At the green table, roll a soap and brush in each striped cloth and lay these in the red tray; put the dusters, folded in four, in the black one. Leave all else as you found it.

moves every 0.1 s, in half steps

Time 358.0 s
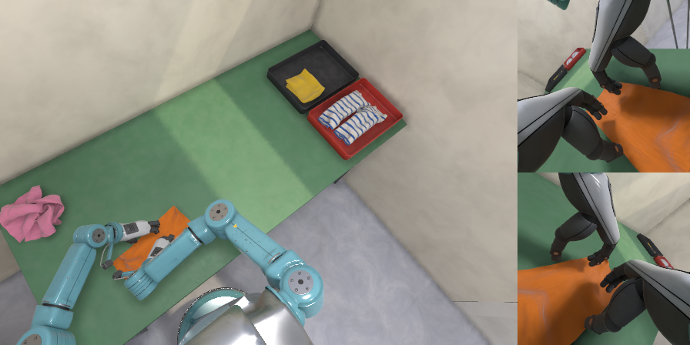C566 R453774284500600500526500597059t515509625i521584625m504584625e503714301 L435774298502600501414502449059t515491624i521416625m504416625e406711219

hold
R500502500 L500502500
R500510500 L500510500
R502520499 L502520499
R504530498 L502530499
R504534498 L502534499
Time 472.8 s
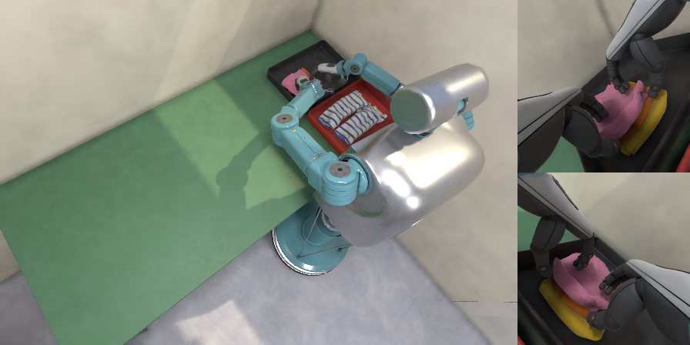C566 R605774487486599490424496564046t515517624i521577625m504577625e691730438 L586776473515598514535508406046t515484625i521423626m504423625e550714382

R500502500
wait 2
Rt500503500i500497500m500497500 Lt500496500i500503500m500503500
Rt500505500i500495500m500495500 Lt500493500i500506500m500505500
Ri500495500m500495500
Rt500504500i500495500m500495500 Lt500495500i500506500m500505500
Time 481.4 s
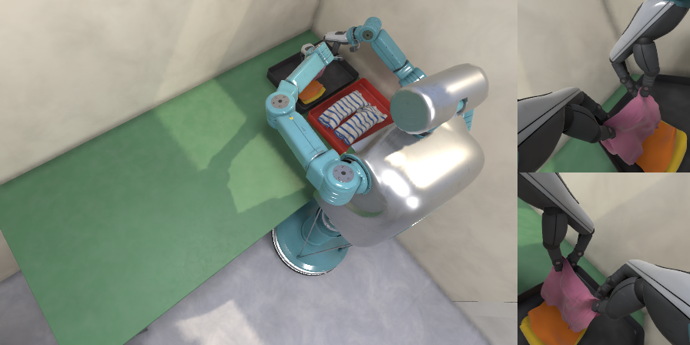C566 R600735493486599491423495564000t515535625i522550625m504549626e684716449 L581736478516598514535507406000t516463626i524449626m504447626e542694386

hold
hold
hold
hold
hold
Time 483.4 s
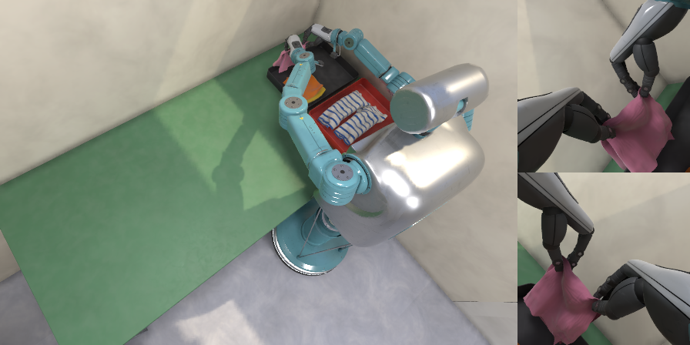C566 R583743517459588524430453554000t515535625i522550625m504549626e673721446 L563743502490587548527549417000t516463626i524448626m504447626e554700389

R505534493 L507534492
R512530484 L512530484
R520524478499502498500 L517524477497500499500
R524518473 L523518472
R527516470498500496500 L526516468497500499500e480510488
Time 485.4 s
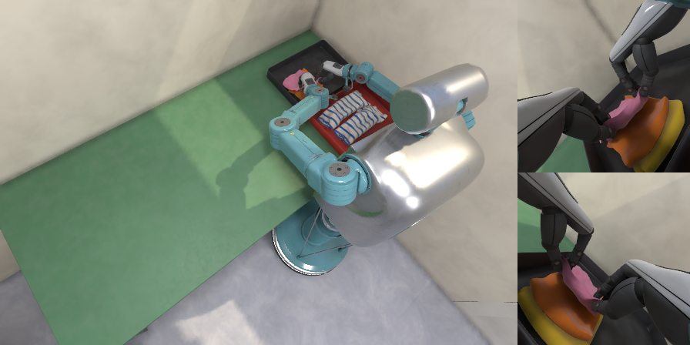C566 R605769490467593514427465559000t515535625i522550625m504549626e699736430 L585769475497593537531536412000t516463626i524448626m504447626e549717379

R511524487495500496500 L509522486496500497500
R509520491 L506518490496500497500
R505514493496500497500 L503516494496500497500
R503508496
L501502497
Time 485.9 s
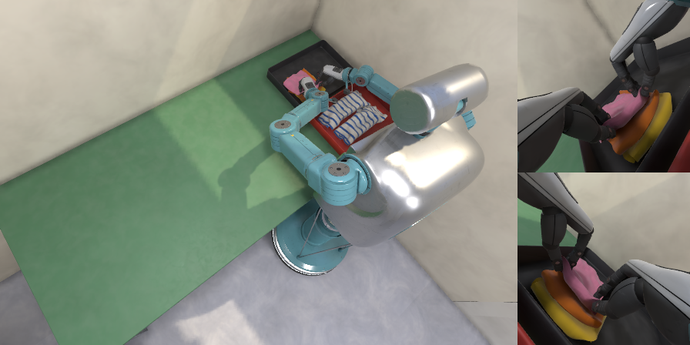C566 R606773488470595512426469560000t515535625i522550625m504549626e700737429 L587773473499594535531534411000t516463626i524448626m504447626e550719378

hold
hold
Ri498491497 Li496512496m500505497
Rt501508497i499499499m500502499 Lt500489496i497504498m500499498
Rt500495499i499514501m500514500 Lt500505498i499489500m500487499
Rt500485500i499518500m500519500 Lt500516499i500481500m500483500
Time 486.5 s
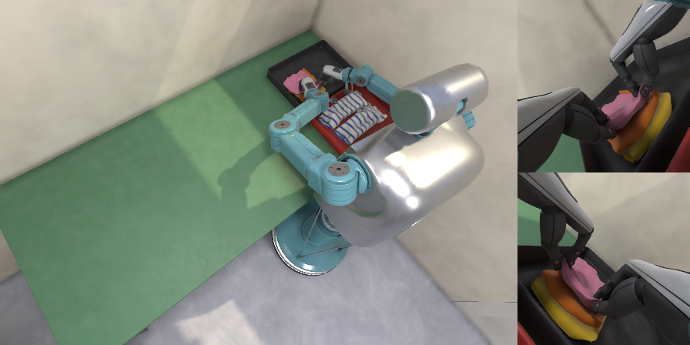C566 R606773488470595512426469560000t515535625i522550626m504551626e700737429 L587773473499594535531534411001t515464626i521449626m504446625e550719378

Rt500483500i499524499m500523500 Lt500519499i500477500m500482500
Ri500517499m500515500 Lt500515500i499483499m500488501
Rt500494500i500509500 Lm500494500
Rt500499500m500502500 Li500498499
hold
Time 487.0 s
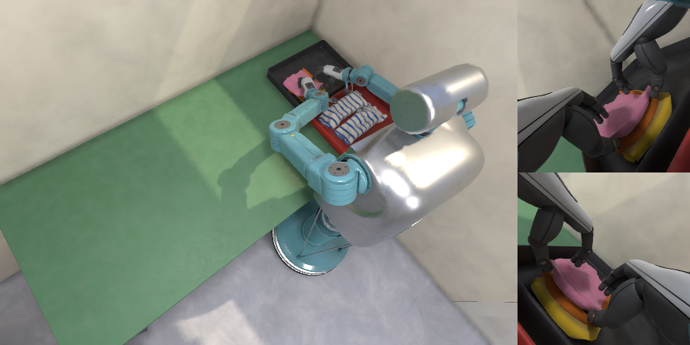C566 R606773488470595512426469560040t515519624i521575626m504575626e700737429 L587773473499594535531534411040t515481624i521426625m504426625e550719378

hold
hold
Lt500499500
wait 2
R503496496 L503498496
R507494492 L507494492
R511490487 L509490486
R513486486 L511486483499500498500
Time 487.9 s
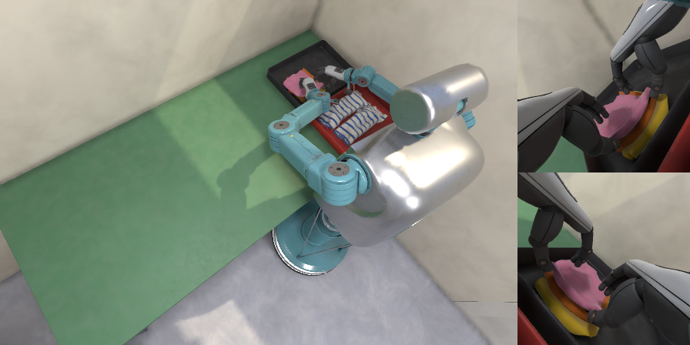C566 R608771486470595512426469560040t515519624i521575626m504575626e702737428 L588771471499594535531534411040t515481624i521426625m504426625e549719378

R512482484499500498500 L511484483496500497500
R512482484496500497500 L509480484496500497500
R509476488495500496500 L504474486496500497500e485484501
R503468494495500496500 L499468489495500496500
R496460497494500497500 L492462493493500495500
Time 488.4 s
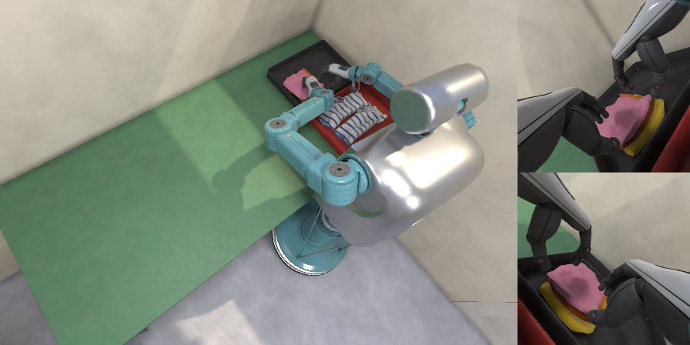C566 R610764483472596509426473561040t515519624i521575626m504575626e705735429 L590764467502595532532529410040t515481624i521426625m504426625e545717377

R492456502493500495500 L482456496494500497500
R484452509495500496500 L475452500495500496500
R478452510495500496500 L470452503495500496500
R475454513 L464454506495500496500e470466500
R475454516496500497500 L463454507496500497500
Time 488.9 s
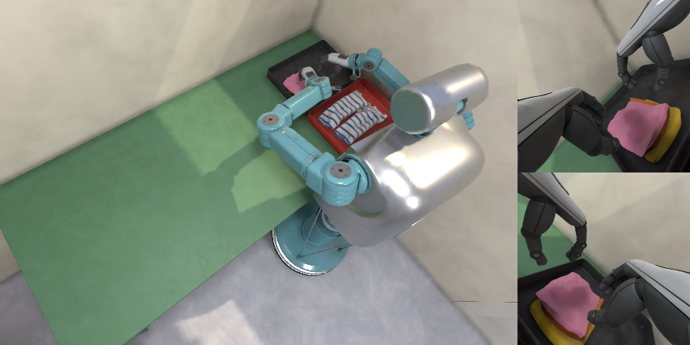C566 R605752485476597504425478562040t515519624i521575626m504575626e698731436 L582752467506596527533524409040t515481624i521426625m504426625e538710377

R476462515 L465462507
R481472510497500499500 L473472505497500499500
R488484504 L488484502
hold
L500500500
hold
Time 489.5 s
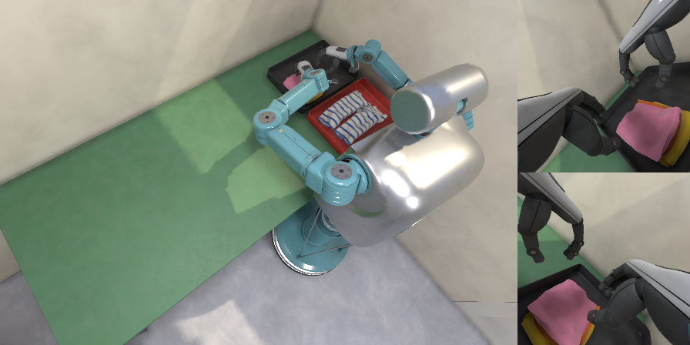C566 R602747487476597503425480563040t515519624i521575626m504575626e693728440 L577747468506596526533522408040t515481624i521426625m504426625e534705377

R502500499t500498500i500502500m500502500 L499500498t500503500i500497500m500497500
R507492492499500498500t500492500i500507500m500508500 L501492490497502499500t500509500i500492500m500491500
R514482483498498496500t500487500i500513500m500513500 L504482482495506498500t500514500i500487500m500486500
R519472476495498496500t500483500i500516500m500516500 L505472472489508497500t500517500i500483500m500483500
R522466470494498494500t500486500i500513500m500513500 L506466465486510496500t500513500
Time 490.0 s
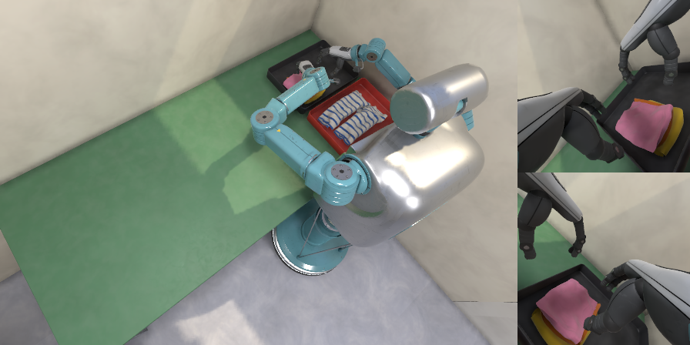C566 R605742483479598500424483562069t515505625i521589626m504589626e695727440 L578742463509598520530517406070t515495625i521410625m504410626e532703376

R525464466494500494500 L506464460486510496500
R525464466493500495500e519480510 L506464460487510498500e477470492
R524468464493498492500 L506466460487512498500e480468493
R524470464495496491500 L505468459486512499500
R522472461495496491500 L506472456488514499500
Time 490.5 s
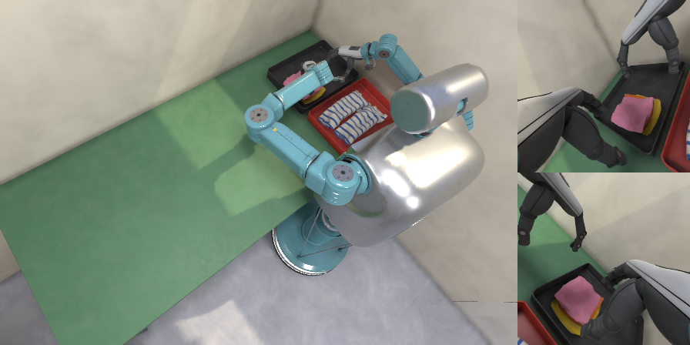C566 R612734474485599496422490562080t515499624i521594626m504594626e700722443 L580734453512599509521506402079t515501625i521406625m504406625e526696373

R521474459497498490500 L507474453490514503500
R522476456497498490500 L507474453488516504500
R523476458496496488500 L506476452488516504500
R521476459496496488500 L506476452490514503500
R518476458499496489500 L505476454490514503500
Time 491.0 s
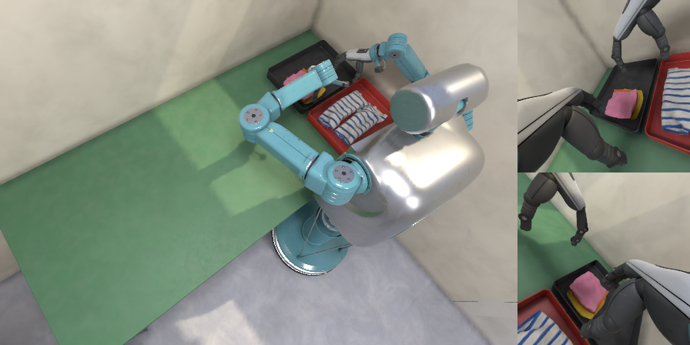C566 R618727463494600493420499560080t515499624i521594626m504594626e701719445 L582727439510600499507498400079t515501625i521406625m504406625e522691370

R517480464500496491500 L504480461490512503500
R514484475498498492500 L504486470492510502500
R507492487 L502492483
R502498495 L500498496498502501500
L500500500
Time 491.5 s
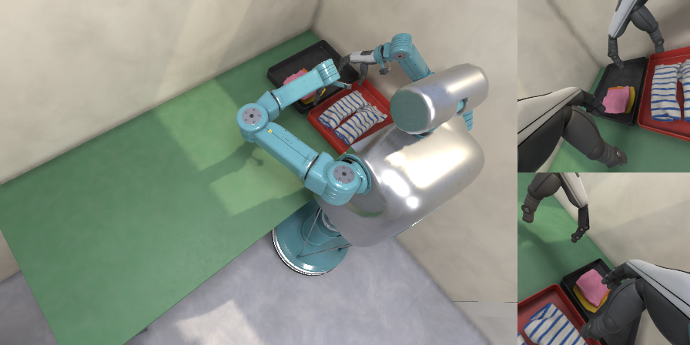C566 R621724457499600493419504559080t515499624i521594626m504594626e701717446 L582724432507599493500493400079t515501625i521406625m504406625e520689369

hold
hold
hold
hold
hold
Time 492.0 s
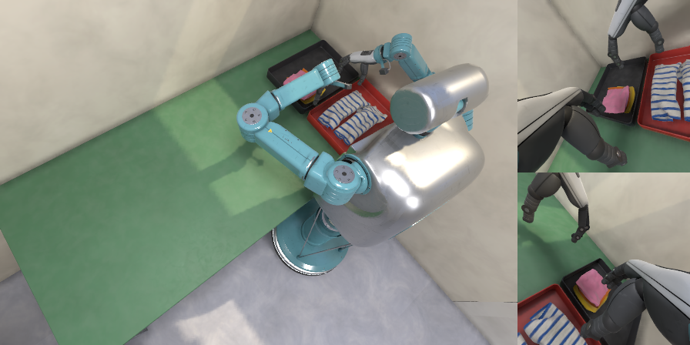C566 R621724457499600492419504559080t515499624i521594626m504594626e701717446 L582724432507599492500492400079t515501625i521406625m504406625e520689369

hold
hold
hold
hold
hold
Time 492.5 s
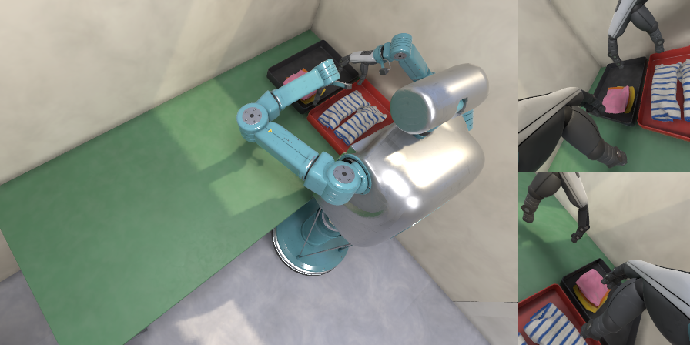C566 R621724457499600492419504559080t515499624i521594626m504594626e701717446 L582724432507599492500492400079t515501625i521406625m504406625e520689369

done
